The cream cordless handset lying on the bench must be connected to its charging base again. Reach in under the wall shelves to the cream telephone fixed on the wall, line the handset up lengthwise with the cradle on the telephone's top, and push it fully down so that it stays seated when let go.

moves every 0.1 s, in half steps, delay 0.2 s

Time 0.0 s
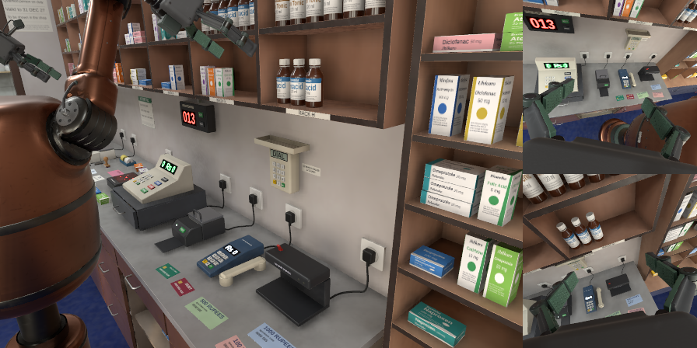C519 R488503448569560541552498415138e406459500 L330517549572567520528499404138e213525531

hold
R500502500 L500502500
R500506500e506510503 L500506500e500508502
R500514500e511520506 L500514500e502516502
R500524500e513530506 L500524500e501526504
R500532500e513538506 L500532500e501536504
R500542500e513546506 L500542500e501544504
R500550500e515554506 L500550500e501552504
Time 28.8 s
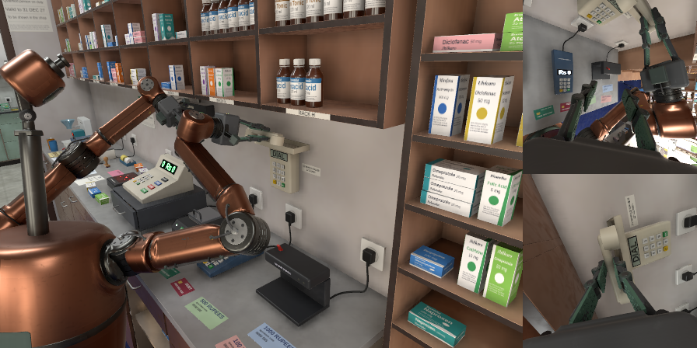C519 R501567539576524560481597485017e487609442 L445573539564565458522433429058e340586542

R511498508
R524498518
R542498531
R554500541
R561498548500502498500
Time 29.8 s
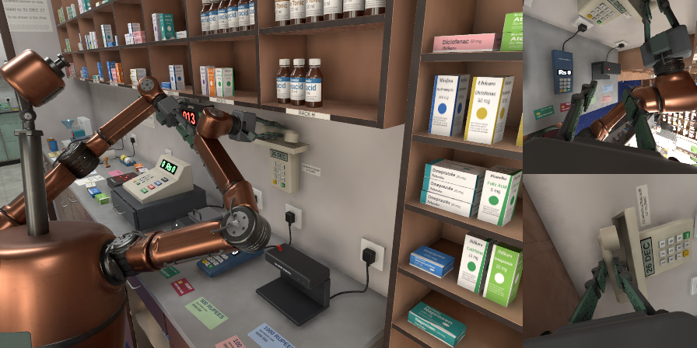C519 R516568550577526559480597484017e488608446 L445574539564565458522433429058e340586542

R509520507493500509500
R506518503493500509500
R502514500
R500506500
R498500500500500502500
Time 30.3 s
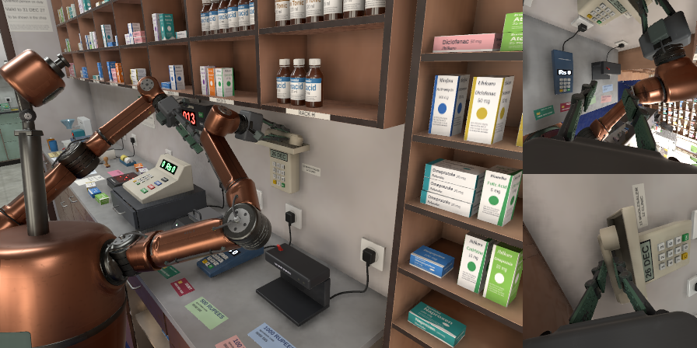C519 R519572552575533557474594479017e488608448 L445573539564565458522433429058e340586542

hold
R498498500
hold
R498498500500500500513
hold
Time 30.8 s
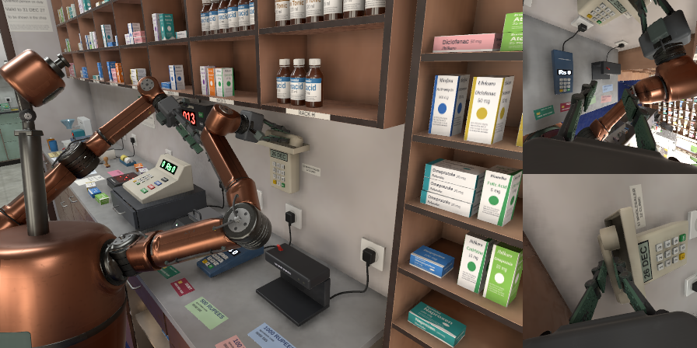C519 R519573552575534557473594479017e488608449 L445574539564565458522433429058e340586542

hold
R498500500
hold
R493498495
R487498490
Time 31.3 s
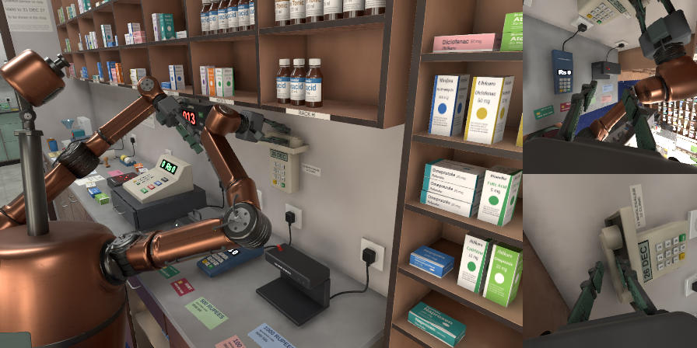C519 R519573552575534557473594479030e488608449 L445573539564565458522433429058e340586542

R480496485
R476496482
R474496482
R475494480
R473492480
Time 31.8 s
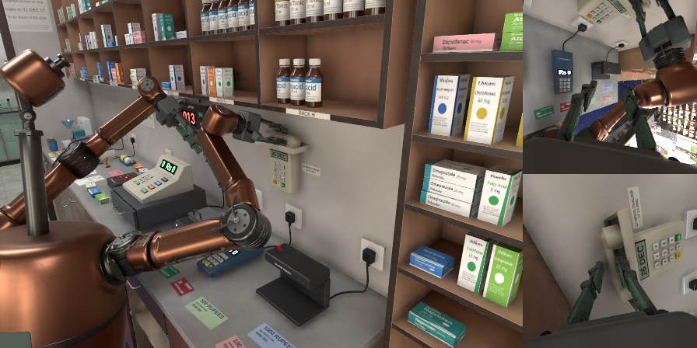C519 R516572550575534557473594479030e488608448 L445573539564565458522433429058e340586542

R469488477
R469486477e504504511
R473484480e504502513
R480488485
hold
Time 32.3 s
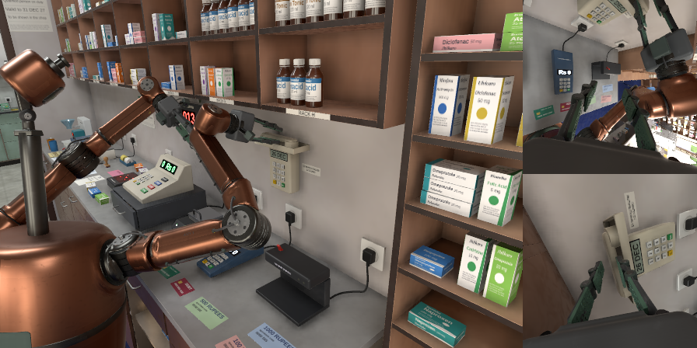C519 R510570546575534557473594479030e488608448 L445573538564565458522433429058e340586542

R494496497
hold
hold
hold
R500492500503500496487
R501488504507500491477
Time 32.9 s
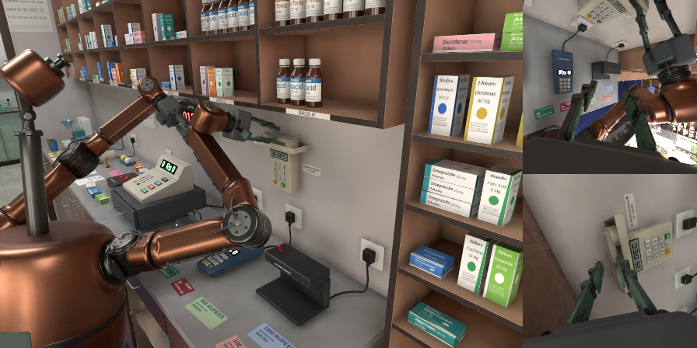C519 R509570545575534557473594479030e489608449 L445573539564565458522433429058e340586542

R506484513510500487500
R510486524510500485475
R515490535510500487500
R516498543508500489500
R512506540507500493500
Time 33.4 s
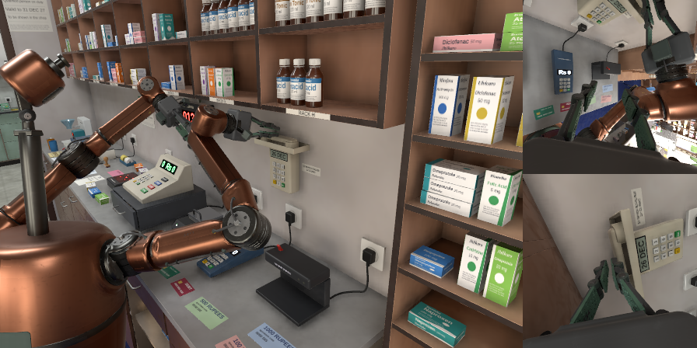C519 R511567548577526559480597484000e488608447 L445573539564565458522433429058e340586542

R509512532505498495500
R507518521
R506520511
R507518509
R509514507
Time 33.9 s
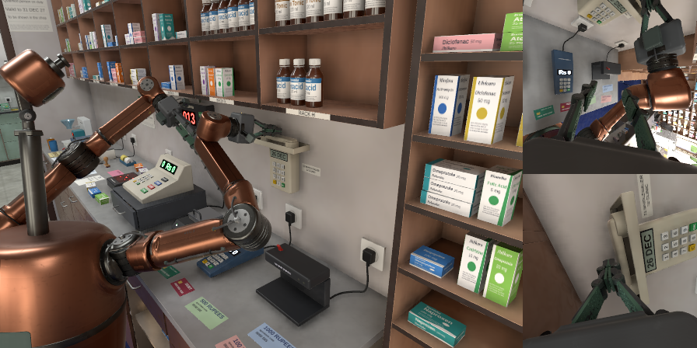C519 R513570554577521560483598487000e488608447 L445573539564565458522433429058e340586542

R507510507
hold
hold
hold
R503500505
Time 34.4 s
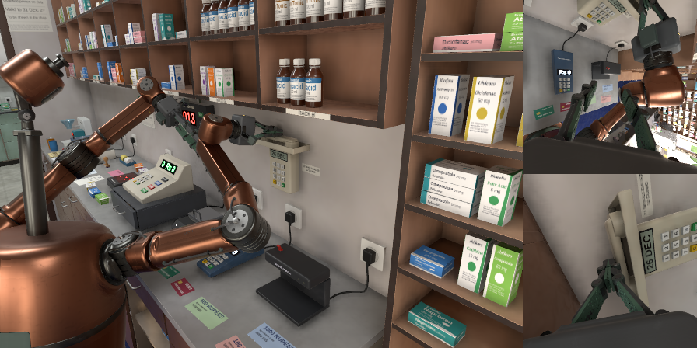C519 R514570555577520560484598488000e488608446 L444573538564565458522433429058e340586542

R502490502
R496480497
R482472487
R459474467
R435484449500500500518
R419498433495498503500 L498500500
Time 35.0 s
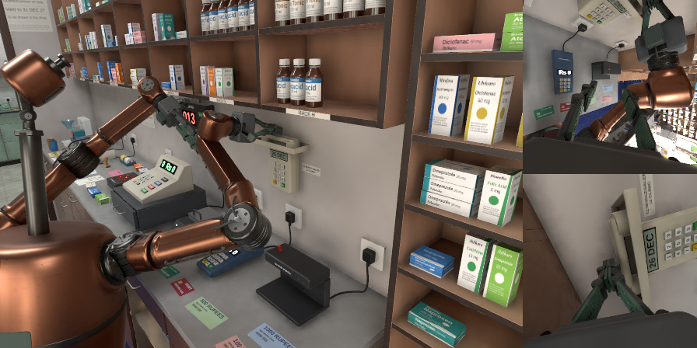C519 R512567554577521560483598487000e488608448 L445573539564565458522433429058e340586542

R412502417493494509539e499508484
R409506409488490512500e500512486
R409508407487488516540e499508492
R416510412485490516536e498500490
R425510422488490514533e492494485
